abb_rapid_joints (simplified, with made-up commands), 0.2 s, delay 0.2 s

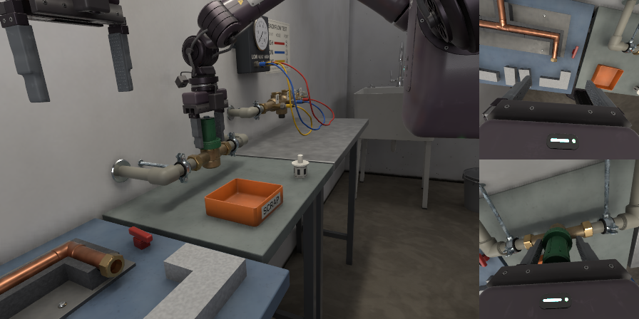R joints 127 -6 -143 76 -40 48 -171, 560 -6 114, -1 0 -100, -21 -98 0, 67. L joints -25 144 25 88 -78 47 118, 495 364 270, 0 0 -100, 0 -100 0, 110. Torso joints 659. Base. Camera 164 627 278, 43 -86 -28, -90 -43 -7
T_ROB_R: MoveAbsJ [127.3,-6.5,-142.6,76.4,-40.0,48.1,-170.8], v10, fine, tool0;
T_ROB_R: g_MoveTo 66.9;
T_ROB_L: MoveAbsJ [-25.0,143.9,25.2,88.3,-78.5,47.4,117.7], v10, fine, tool0;
T_ROB_L: g_MoveTo 110.0;
Set_torso [658.7];
Set_base [0.0,0.0,0.0];

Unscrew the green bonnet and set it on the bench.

T_ROB_R: MoveAbsJ [126.7,-6.1,-141.3,76.1,-42.3,47.3,-165.7], v30, fine, tool0;
Set_base [-0.1,0.0,0.0];
